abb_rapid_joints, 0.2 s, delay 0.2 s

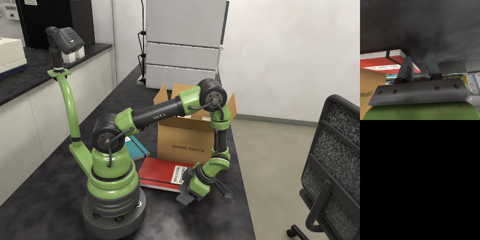R joints 32 61 110 -154 -45 15, 192 -87 865, -32 38 -87, -75 -66 -1, 33. Camera -195 -460 1416, 59 65 -47, 76 -64 8
MoveAbsJ [31.9,61.1,109.9,-153.9,-44.7,14.8], vmax, fine, tool0;
g_MoveTo 33.1;

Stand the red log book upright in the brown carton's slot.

MoveAbsJ [32.5,56.8,111.5,-151.9,-48.5,14.1], vmax, fine, tool0;
g_MoveTo 33.5;
